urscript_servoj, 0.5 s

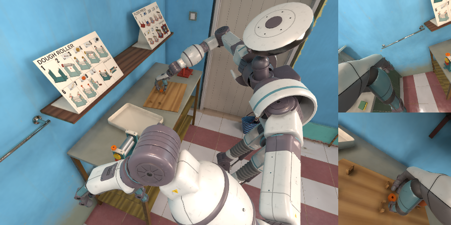R joints 114 87 -121 108 39 -44 75, 597 -596 845, 0 0 -100, 90 -43 0, 35, tips 22 30 153, 33 86 154, 9 86 154. L joints 75 67 -10 99 69 -100 13, 656 565 1295, 0 0 -100, -100 0 0, 119, tips 21 14 152, 30 -130 154, 6 -130 154. Torso joints 487. Base. Camera 516 785 1796, 1 -75 -67, -100 -1 0
servoj([1.9901, 1.5209, -2.1152, 1.8885, 0.6817, -0.7640, 1.3047]) # right
rq_move(179) # right
set_thumb([0.022, 0.030, 0.153]) # right
set_index([0.033, 0.086, 0.154]) # right
set_middle([0.009, 0.086, 0.154]) # right
servoj([1.3097, 1.1718, -0.1819, 1.7325, 1.2067, -1.7421, 0.2236]) # left
rq_move(0) # left
set_thumb([0.021, 0.014, 0.152]) # left
set_index([0.030, -0.130, 0.154]) # left
set_middle([0.006, -0.130, 0.154]) # left
set_torso([0.487])
set_base([0.000, 0.000, 0.0000])

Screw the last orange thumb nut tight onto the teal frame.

servoj([1.9661, 1.5070, -2.1206, 1.8750, 0.6531, -0.7442, 1.3390]) # right
rq_move(207) # right
set_thumb([0.022, 0.034, 0.153]) # right
set_index([0.033, 0.076, 0.155]) # right
set_middle([0.009, 0.078, 0.154]) # right
set_base([0.000, 0.000, -0.0002])
